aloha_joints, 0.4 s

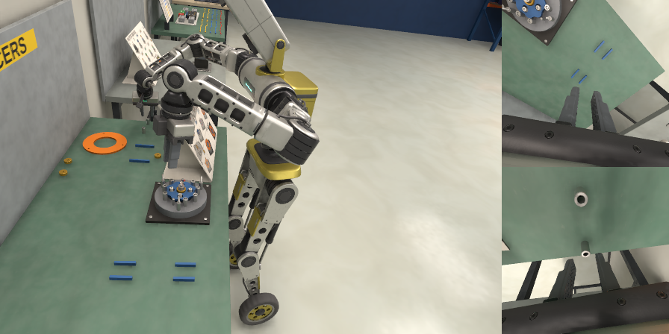R joints 93 62 -116 90 -105 79 -50, 438 -442 65, -5 -34 -94, 99 -13 0, 32. L joints 122 67 -97 94 -80 107 -139, 431 384 353, 12 3 -99, -24 97 0, 20. Torso joints 474. Base. Camera 511 1076 824, -32 -76 -56, -94 31 12
[2.135, 1.169, -1.692, 1.633, -1.401, 1.864, -2.431, 0.18, 1.621, 1.081, -2.030, 1.577, -1.836, 1.377, -0.867, 0.29, 0.474, 0.000, 0.000, 0.000]

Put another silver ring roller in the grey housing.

[2.136, 1.168, -1.692, 1.633, -1.401, 1.865, -2.431, 0.18, 1.564, 1.062, -2.058, 1.516, -1.848, 1.291, -0.877, 0.29, 0.474, 0.000, 0.000, 0.000]
